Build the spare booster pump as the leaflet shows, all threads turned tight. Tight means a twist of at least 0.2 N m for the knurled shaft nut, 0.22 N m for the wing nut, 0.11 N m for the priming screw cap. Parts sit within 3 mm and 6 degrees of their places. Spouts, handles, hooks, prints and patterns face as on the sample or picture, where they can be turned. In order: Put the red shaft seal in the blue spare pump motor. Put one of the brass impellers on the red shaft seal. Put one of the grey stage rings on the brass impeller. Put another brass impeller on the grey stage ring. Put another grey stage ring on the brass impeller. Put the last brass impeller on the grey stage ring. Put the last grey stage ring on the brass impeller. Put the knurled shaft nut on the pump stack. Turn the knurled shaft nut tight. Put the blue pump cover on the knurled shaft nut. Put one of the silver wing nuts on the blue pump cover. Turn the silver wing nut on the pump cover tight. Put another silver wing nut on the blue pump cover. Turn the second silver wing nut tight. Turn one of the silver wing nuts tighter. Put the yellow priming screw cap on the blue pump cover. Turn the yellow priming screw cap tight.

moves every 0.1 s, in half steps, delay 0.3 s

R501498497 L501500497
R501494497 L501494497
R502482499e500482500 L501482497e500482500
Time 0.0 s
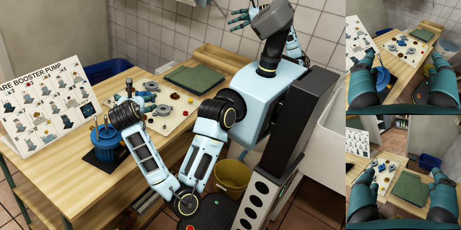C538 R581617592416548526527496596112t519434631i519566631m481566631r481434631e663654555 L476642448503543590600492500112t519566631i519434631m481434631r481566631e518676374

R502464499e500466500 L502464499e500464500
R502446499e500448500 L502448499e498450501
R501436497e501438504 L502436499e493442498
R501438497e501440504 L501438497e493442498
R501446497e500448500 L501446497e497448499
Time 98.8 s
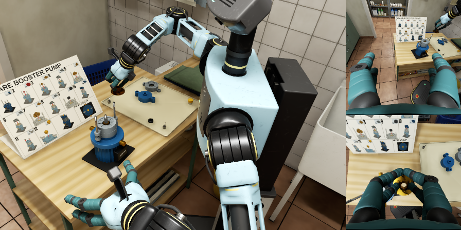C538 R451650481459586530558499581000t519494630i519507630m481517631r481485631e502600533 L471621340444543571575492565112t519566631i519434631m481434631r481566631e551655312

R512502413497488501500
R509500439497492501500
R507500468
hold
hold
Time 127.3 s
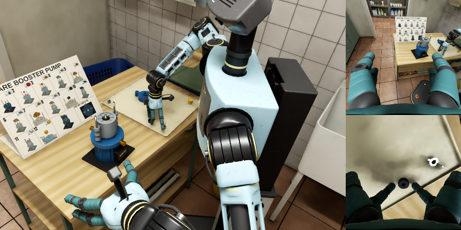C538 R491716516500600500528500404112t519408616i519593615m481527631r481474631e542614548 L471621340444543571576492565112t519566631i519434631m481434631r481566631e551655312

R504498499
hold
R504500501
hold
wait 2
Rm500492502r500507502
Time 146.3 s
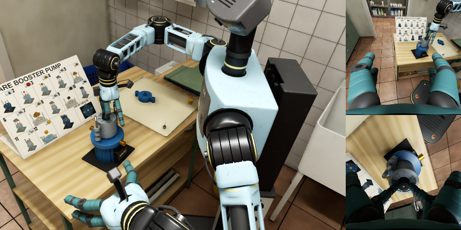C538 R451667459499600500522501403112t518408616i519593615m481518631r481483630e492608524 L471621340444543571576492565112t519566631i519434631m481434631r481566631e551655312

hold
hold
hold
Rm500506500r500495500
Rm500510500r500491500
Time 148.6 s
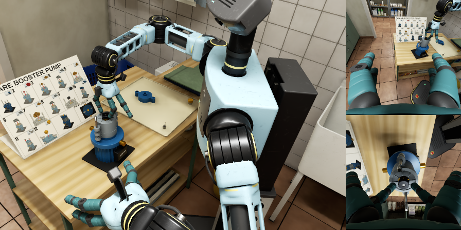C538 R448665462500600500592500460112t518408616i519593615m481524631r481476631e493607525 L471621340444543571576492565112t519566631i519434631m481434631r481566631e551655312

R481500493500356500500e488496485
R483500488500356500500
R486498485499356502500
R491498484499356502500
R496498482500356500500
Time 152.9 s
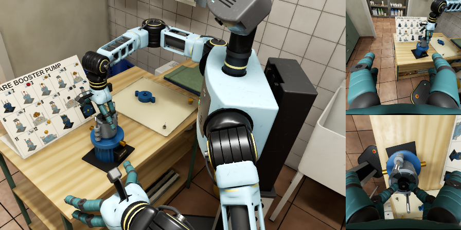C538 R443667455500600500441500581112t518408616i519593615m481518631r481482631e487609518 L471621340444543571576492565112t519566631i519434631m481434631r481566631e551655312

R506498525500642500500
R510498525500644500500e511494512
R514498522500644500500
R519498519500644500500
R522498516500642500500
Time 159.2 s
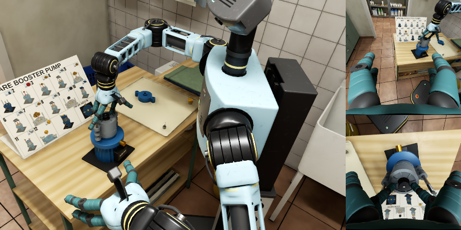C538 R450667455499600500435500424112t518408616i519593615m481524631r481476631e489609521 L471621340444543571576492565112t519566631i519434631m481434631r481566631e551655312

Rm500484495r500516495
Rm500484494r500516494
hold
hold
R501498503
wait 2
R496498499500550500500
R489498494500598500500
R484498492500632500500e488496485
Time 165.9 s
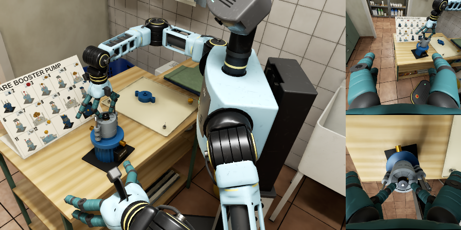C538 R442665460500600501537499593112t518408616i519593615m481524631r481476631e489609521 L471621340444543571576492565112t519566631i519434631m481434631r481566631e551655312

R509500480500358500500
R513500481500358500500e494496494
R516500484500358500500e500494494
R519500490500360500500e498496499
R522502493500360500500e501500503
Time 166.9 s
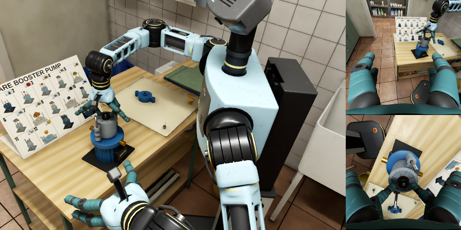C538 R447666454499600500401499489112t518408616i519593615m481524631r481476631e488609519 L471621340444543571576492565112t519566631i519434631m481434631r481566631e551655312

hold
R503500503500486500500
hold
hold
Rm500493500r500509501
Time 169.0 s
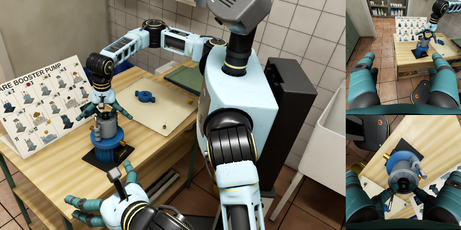C538 R446667453500600500400500506112t518408616i519593615m481518631r481483630e487609518 L471621340444543571576492565112t519566631i519434631m481434631r481566631e551655312

R486498516499626502500
R489498519500626500500
R493498521500628500500
R496498522500628500500e507494511
R500498523500626500500
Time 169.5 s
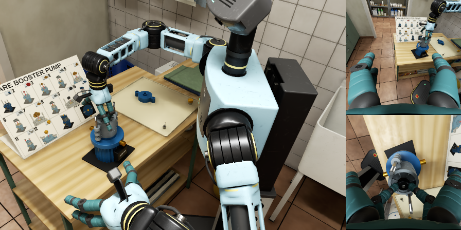C538 R443667456500600500449500586112t518408616i519593615m481518631r481482631e487610518 L471621340444543571576492565112t519566631i519434631m481434631r481566631e551655312

R505496523502626501500
R509496522502626501500
R512498521500620500500
R509498516500584500500
R507498509500542500500
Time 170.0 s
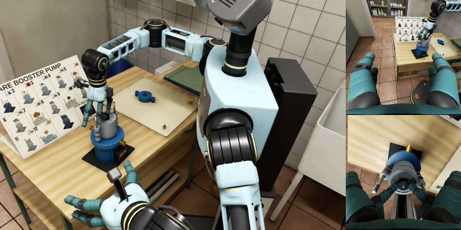C538 R442667460500600500543500590112t518408616i519593615m481518631r481482631e489610521 L471621340444543571576492565112t519566631i519434631m481434631r481566631e551655312

hold
hold
hold
Rt500504503i500497502m500507500r500495500
Rt500514510i500491507m500510499r500490499
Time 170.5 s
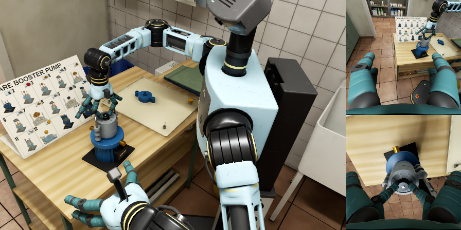C538 R443667461500600500573500568112t518408616i519593615m481517631r481482631e490610522 L471621340444543571576492565112t519566631i519434631m481434631r481566631e551655312

Rt500525514i500485511
R501498503i500485510m500506500r500493500
Rt500528510i500484510m500500501r500500501
Rt500531507i500483508m500498501r500502501
Rt500532504i500483507r500503501
Rt500532499i500483506
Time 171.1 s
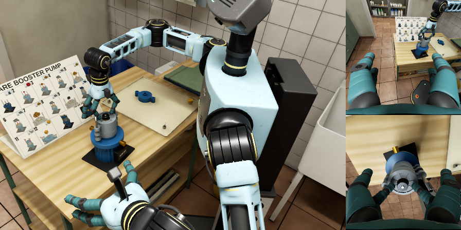C538 R443667462500600500573500568112t518437631i519576627m481527630r481473630e490610522 L471621340444543571576492565112t519566631i519434631m481434631r481566631e551655312

Rt500530496i500482505m500499500
Rt500523496i500482504r500501500
Rt500513497i500482503
Ri500482501
Ri500482500
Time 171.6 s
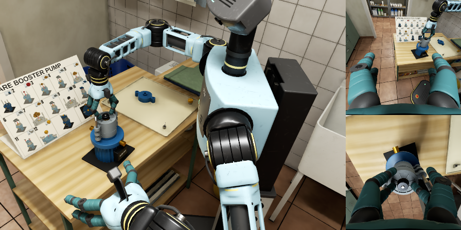C538 R443667462500600500573500568043t519489632i519548637m481524631r481476631e490610522 L471621340444543571576492565112t519566631i519434631m481434631r481566631e551655312

Ri500482499
R502498501500494500500i500482498
R501498498500486500500i500484497
R501498498500482500500i500488497
R501498498500480500500i500492497
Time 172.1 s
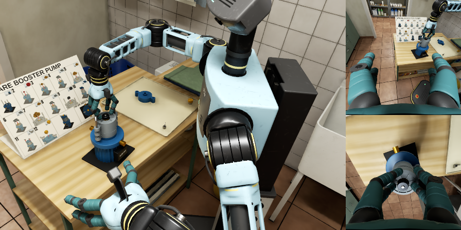C538 R443667462500600500572500569016t519492631i519524637m481524631r481476631e490610522 L471621340444543571576492565112t519566631i519434631m481434631r481566631e551655312

R500498500500480500500i500494497
R500498500500480500500i500494497
R500498500499480502500i500495497
R500500500499480502500i500498499
R500500500500480500500m500500501
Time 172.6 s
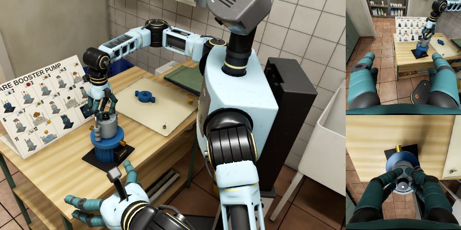C538 R443667461500600501561499579002t519492631i519510632m481524631r481476631e490610521 L471621340444543571576492565112t519566631i519434631m481434631r481566631e551655312

R500500500500478500500m500501501
R501500498500466500500m500502501
R499500496500454500500m500504501
R500500494500446500500m500505500
R500500494498446499500
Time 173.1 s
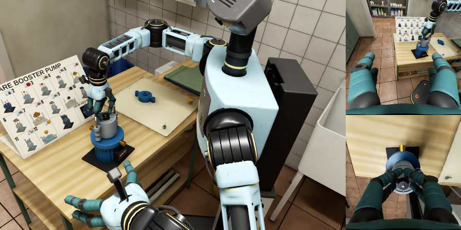C538 R442666460500600501547499588000t519492631i519508631m481523631r481476631e489610521 L471621340444543571576492565112t519566631i519434631m481434631r481566631e551655312

R500500494498448499500m500500499
R500500494500454500500m500498500
R501500496500470500500
Rm500498500
R502498501499496502500
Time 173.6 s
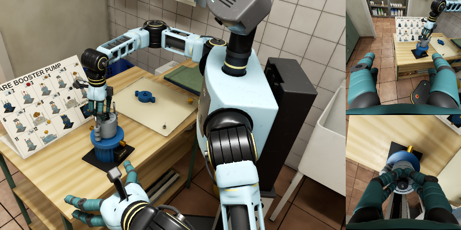C538 R442667458500600501506499600000t519492631i519508631m481526631r481476631e488610519 L471621340444543571576492565112t519566631i519434631m481434631r481566631e551655312

hold
hold
R504500501t500494500i500506500m500490500r500510500
R504502501
Rr500508500
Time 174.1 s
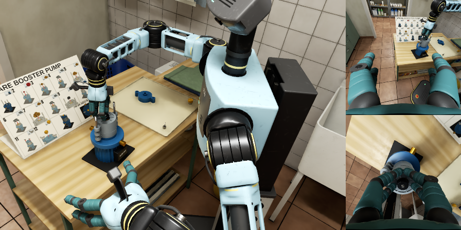C538 R442667458499600501502499600000t519492631i519508631m481524631r481476631e488610519 L471621340444543571576492565112t519566631i519434631m481434631r481566631e551655312

Rm500495500r500506500
Rm500495499r500507499
Rm500494499
Rm500493498r500508498
Rr500509498
Rm500492498r500510497
R501502503500502500500m500491497r500511497
R502502505500512500500r500511496
R502502507500526500500m500490497r500512496
R503502510500536500500m500489497r500513496e501494503
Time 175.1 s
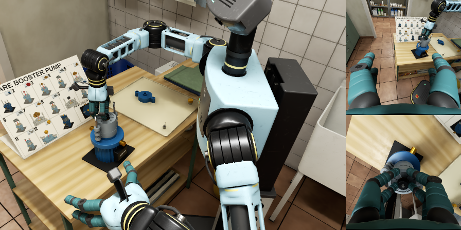C538 R442667458499600500502500600012t519486631i519514631m481518632r481482632e488610519 L471621340444543571576492565112t519566631i519434631m481434631r481566631e551655312

R503500510500538500500m500489496r500513495
R504500508500526500500m500488496r500514495
Rr500515495
Rm500487496
Rm500486495r500516494
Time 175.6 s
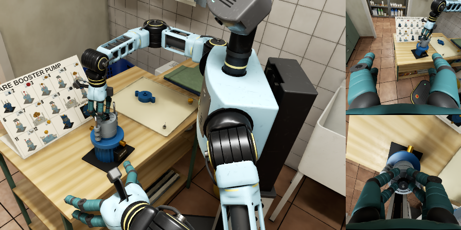C538 R442667459500600500523500597012t519486631i519514631m481517632r481482632e489609520 L471621340444543571576492565112t519566631i519434631m481434631r481566631e551655312

Rr500517494
R501500503500504500500
R502500505500518500500m500485494r500518493
R504500508499532502500m500484494r500519493
R504500508499528502500r500520493
Rm500483493r500520492
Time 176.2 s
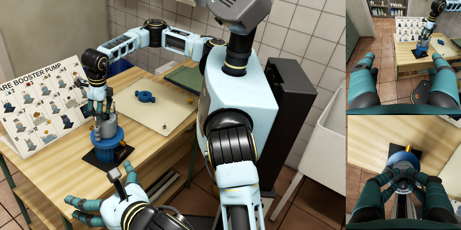C538 R442667459500600500527499596012t519486631i519514631m481517632r481482632e489609520 L471621340444543571576492565112t519566631i519434631m481434631r481566631e551655312

R502500505500506500500r500521492
Rm500482493r500521491
Rr500522491
R501500503500504500500m500481492r500523490
R502500505500518500500
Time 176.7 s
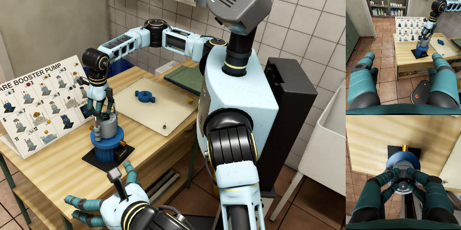C538 R442667460500600500541500591012t519486631i519514631m481517632r481482632e489610521 L471621340444543571576492565112t519566631i519434631m481434631r481566631e551655312

R504500508500530500500r500524490
R504500508500528500500m500480491r500524489
Rm500479491r500525489
hold
Rr500526488
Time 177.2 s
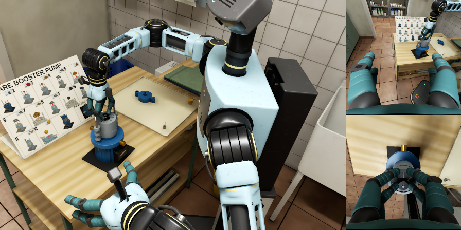C538 R443667460500600500551500586012t519486631i519514631m481517632r481482632e490610521 L471621340444543571576492565112t519566631i519434631m481434631r481566631e551655312

Rm500478490
R502500505500502500500r500527487
R504500506500518500500m500477490
R506500508500532500500r500528487
R506500508499528502500m500476489r500529486
hold
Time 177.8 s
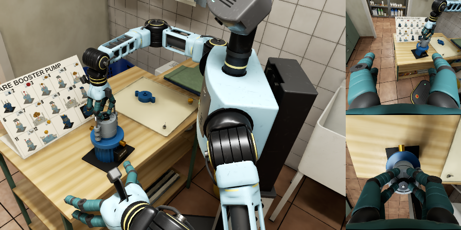C538 R443667460500600500555500583012t519486631i519514631m481517632r481483632e490610521 L471621340444543571576492565112t519566631i519434631m481434631r481566631e551655312

Rm500475488r500530485
hold
hold
R504500506500518500500m500474488r500531484
R506500506500532500500r500532484
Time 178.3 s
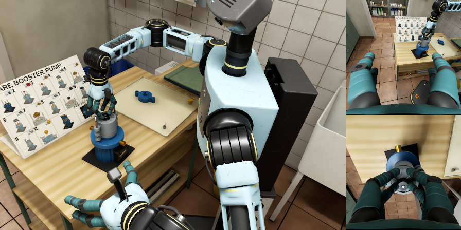C538 R443667461499600500567500574012t519486631i519514631m481517632r481483632e490610522 L471621340444543571576492565112t519566631i519434631m481434631r481566631e551655312

R506500506500530500500m500473487r500532483
R504500506
Rr500533483
Rm500472486r500533482
Rr500534482
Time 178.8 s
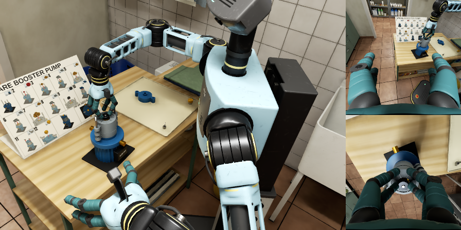C538 R444667461499600500577501563012t519486631i519514631m481517632r481483632e491610522 L471621340444543571576492565112t519566631i519434631m481434631r481566631e551655312

R502500505500502500500m500471486r500534481
R504500506500512500500m500471485r500535481
R504500506500522500500m500470485r500535480
R504500506500520500500
Rm500470484r500536479
Rm500469484
hold
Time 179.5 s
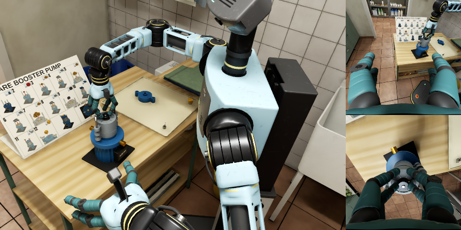C538 R444667462499600500582500557012t519486631i519514631m481517632r481483632e491610523 L471621340444543571576492565112t519566631i519434631m481434631r481566631e551655312

Rm500468483r500537478
Rt500506500i500494500m500488495r500519492
Rm500510500r500490500
hold
Rm500509499r500491499
Rm500504500
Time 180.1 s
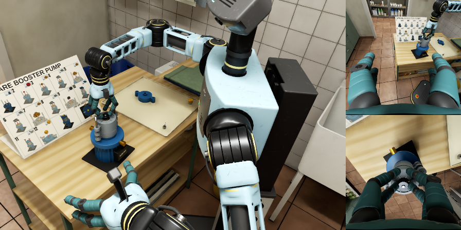C538 R444667462499600500584500554004t519490631i519510631m481519632r481482632e491610523 L471621340444543571576492565112t519566631i519434631m481434631r481566631e551655312

Rm500499500r500500499
Rr500502500
hold
hold
hold
R498498499500472500500
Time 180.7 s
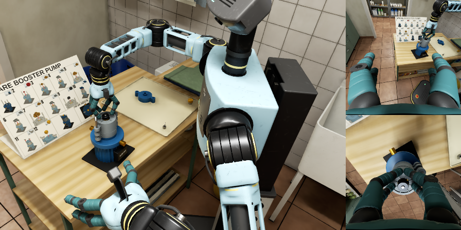C538 R444667462500600500584500554000t519492631i519508631m481525631r481475631e491610523 L471621340444543571576492565112t519566631i519434631m481434631r481566631e551655312

R495498496500446500500
R494498492500428500500
R494498492500422500500
R495498490500420500500
R497500490500420500500e493494491
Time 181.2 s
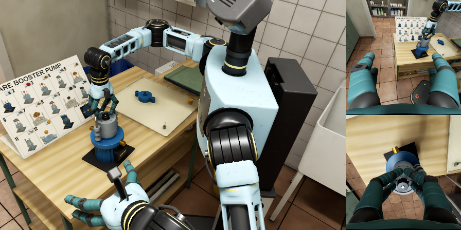C538 R443667461500600500567500574000t519492631i519508631m481524632r481476631e490610522 L471621340444543571576492565112t519566631i519434631m481434631r481566631e551655312

R499500491500422500500m500502499
R499500491500426500500
R500498494500448500500m500500499
Rm500499500
Rm500500501
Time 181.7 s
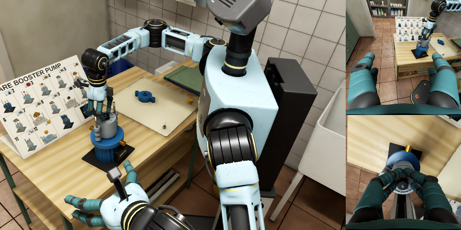C538 R442667459500600500514500599000t519492631i519508631m481524631r481476631e488609519 L471621340444543571576492565112t519566631i519434631m481434631r481566631e551655312

hold
hold
R502500501t500494500i500506500m500490500r500510500
hold
hold
Rr500507499
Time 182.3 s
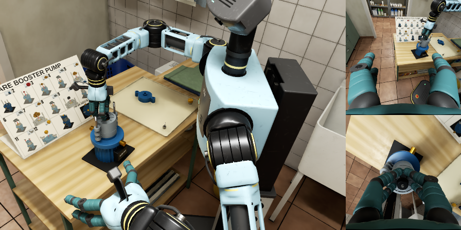C538 R442667458500600500502500600002t519491631i519509631m481523631r481478631e488610519 L471621340444543571576492565112t519566631i519434631m481434631r481566631e551655312

Rm500495499r500507499
Rm500494499r500508498
Rm500493499r500509498
Rm500492498r500510497
Rr500511497
R503502503499502502500m500491497
R502502505499512502500r500512496
R502502507500526500500m500490497r500513496
R503502510500536500500m500489497r500514496
R503502510500536500500m500489496r500514495
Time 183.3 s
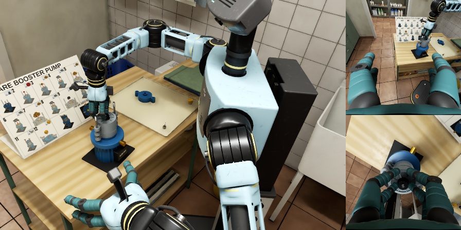C538 R442667458500600500503500600012t519486631i519514631m481518632r481482632e488610519 L471621340444543571576492565112t519566631i519434631m481434631r481566631e551655312

R502500507500526500500m500488496r500515495
Rm500488495r500516494
Rm500487495
Rr500517494
Rm500486495
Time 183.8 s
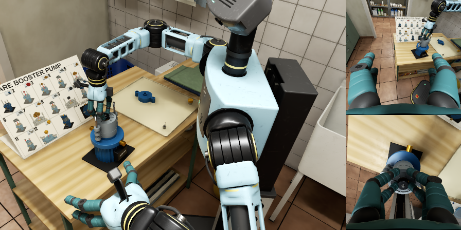C538 R442667459500600500525500597012t519486631i519514631m481517632r481482632e489610520 L471621340444543571576492565112t519566631i519434631m481434631r481566631e551655312

R502500505499504502500m500486494r500518493
R502500505499512502500m500485494r500519493
R502500507500522500500r500520492
R502500507500520500500m500484494
R502500505r500521492
Rm500483493r500522491
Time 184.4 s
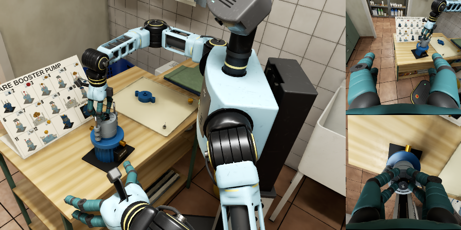C538 R442667459500600500531500595012t519486631i519514631m481517632r481482632e489610520 L471621340444543571576492565112t519566631i519434631m481434631r481566631e551655312

Rm500482493
Rr500523490
R501500504500502500500
R502500505500512500500m500481492r500524489
R504500508500522500500m500480492
R504500508502520501500r500525489
Rm500479491r500525488
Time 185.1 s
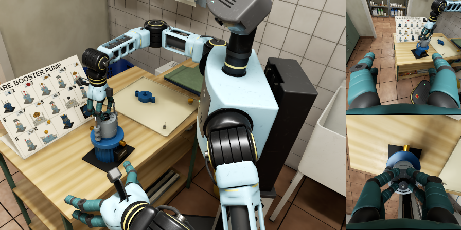C538 R442667460500600500536500593012t519486631i519514631m481517632r481482632e489610520 L471621340444543571576492565112t519566631i519434631m481434631r481566631e551655312

Rr500526488
Rm500478491
Rm500478490r500527487
R502500505500502500500m500477490
R502500505500512500500r500528487
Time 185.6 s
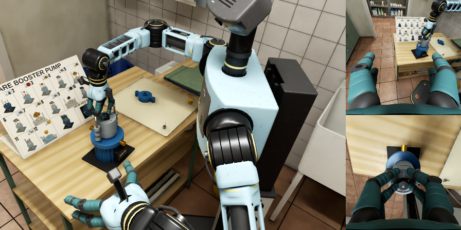C538 R442667460500600501545499589012t519486631i519514631m481517632r481483632e489610521 L471621340444543571576492565112t519566631i519434631m481434631r481566631e551655312

R504500508500522500500m500476490r500529486
R504500508500520500500m500476489
Rm500475489r500530485
hold
hold
R504500506500514500500m500474488r500531484
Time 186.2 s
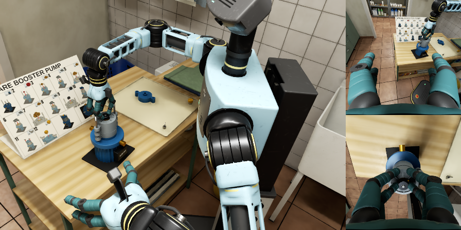C538 R443667460500600501554500584012t519486631i519514631m481517632r481483632e490610521 L471621340444543571576492565112t519566631i519434631m481434631r481566631e551655312

R504500508500524500500m500473488
R504500508500522500500m500473487r500532483
Rm500472487
Rr500533483
Rm500472486r500533482
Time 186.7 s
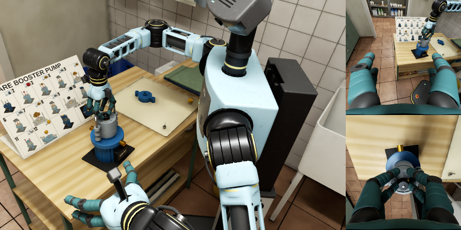C538 R443667461500600500561500579012t519486631i519514631m481517632r481483632e490610521 L471621340444543571576492565112t519566631i519434631m481434631r481566631e551655312

Rm500471486r500534482
R502500505500504500500r500534481
R504500506500514500500m500470486r500535481
R504500508500522500500m500470485r500535480
R504500506500520500500m500469485
R504500506m500469484r500536479
Rm500468484
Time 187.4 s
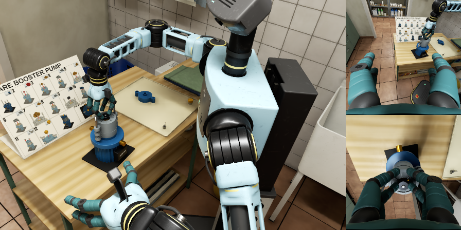C538 R443667461500600500566500575012t519486631i519514631m481517632r481483632e490610522 L471621340444543571576492565112t519566631i519434631m481434631r481566631e551655312

Rr500537479
Rm500467483r500537478
Rt500494500i500506500m500473485r500532480
R502498505t500492500i500508500m500475486r500530482
Rm500476486r500528482
Rm500477486r500527483
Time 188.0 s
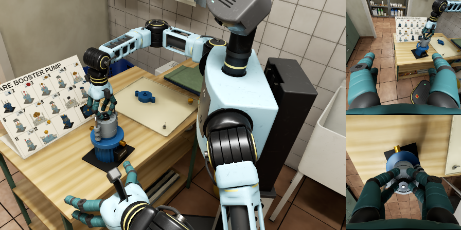C538 R443667461500600500570500571012t519486631i519514631m481517632r481483632e490610522 L471621340444543571576492565112t519566631i519434631m481434631r481566631e551655312

R503496503499500502500m500478487r500526484
R501492503499494502500m500479488r500526485
R501488503500484500500m500480489r500525486
R500480500500472500500m500480490r500524487
R500470500500464500500m500481491
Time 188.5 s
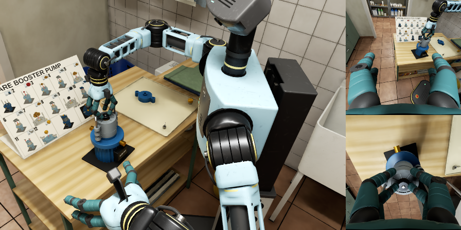C538 R443667461500600501570500571027t519478631i519522631m481517630r481483630e490610522 L471621340444543571576492565112t519566631i519434631m481434631r481566631e551655312

R500464500498468499500m500484492r500521489
R502464501498480499500m500504502r500499501
R501476498500490500500m500512505r500487506
R503488499m500514506r500484507
Rr500486505
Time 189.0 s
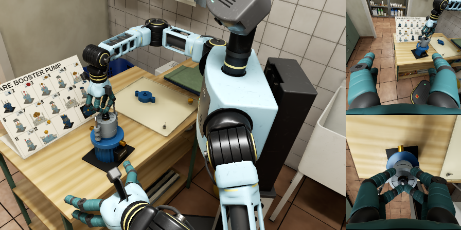C538 R443662461499600500554500584028t519478631i519522631m481507625r481495624e490608521 L471621340444543571576492565112t519566631i519434631m481434631r481566631e551655312

hold
hold
R502474505t500495500i500505500m500507500r500493500
R504452512t500483500i500517500m500518500r500482500e506474506
R516444544t500477500i500523500m500524500r500476500
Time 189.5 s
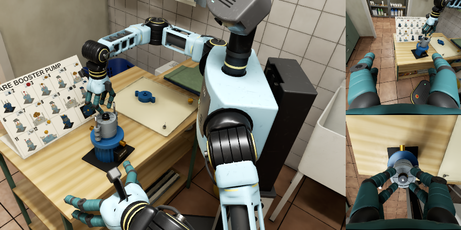C538 R443660460499600501552500586028t519478631i519522631m481521631r481479631e490608521 L471621340444543571576492565112t519566631i519434631m481434631r481566631e551655312

R530454583
R539474613498498499500
R542492627r500496500
R543512630501498498500
R544526628
